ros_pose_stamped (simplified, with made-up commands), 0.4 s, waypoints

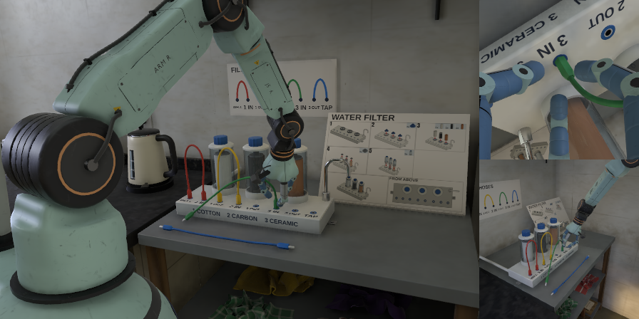R 598 150 91, 24 33 -91, 52 75 41, 32, tips 0 -24 147, 21 12 147, -21 12 147. Base. Camera -201 -547 495, 66 70 -27, 71 -70 -6
pose: {position: {x: 0.5981, y: 0.1497, z: 0.0910}, orientation: {x: 0.293, y: 0.933, z: 0.200, w: 0.065}}
gripper: {position: 0.0320}
thumb: {thumb_x: 0.0000, thumb_y: -0.0237, thumb_z: 0.1465}
index: {index_x: 0.0209, index_y: 0.0122, index_z: 0.1465}
middle: {middle_x: -0.0209, middle_y: 0.0119, middle_z: 0.1469}
base: {forward: 0.0000, left: 0.0000, turn_left: 0.000}

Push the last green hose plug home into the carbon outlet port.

pose: {position: {x: 0.5383, y: 0.1579, z: 0.1058}, orientation: {x: 0.372, y: 0.897, z: 0.238, w: 0.006}}
gripper: {position: 0.0319}
index: {index_x: 0.0209, index_y: 0.0121, index_z: 0.1465}
middle: {middle_x: -0.0213, middle_y: 0.0118, middle_z: 0.1461}
base: {forward: 0.0001, left: 0.0000, turn_left: 0.000}
